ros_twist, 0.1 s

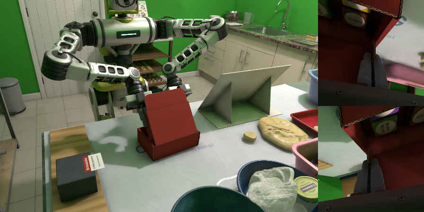R 453 -78 120, 74 -2 -67, 8 100 5, 2. L 457 110 121, 74 0 -67, -5 100 -5, 2. Base. Camera 1112 -415 606, -75 45 -48, 49 87 3

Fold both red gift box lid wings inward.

right_twist: {linear: {x: -0.001, y: -0.012, z: -0.003}, angular: {x: -0.06, y: 0.00, z: 0.07}}
right_gripper: {position: 0.000}
left_twist: {linear: {x: 0.000, y: 0.000, z: 0.000}, angular: {x: 0.00, y: 0.00, z: 0.00}}
left_gripper: {position: 0.000}
cmd_vel: {linear: {x: 0.000, y: 0.000}, angular: {z: 0.00}}
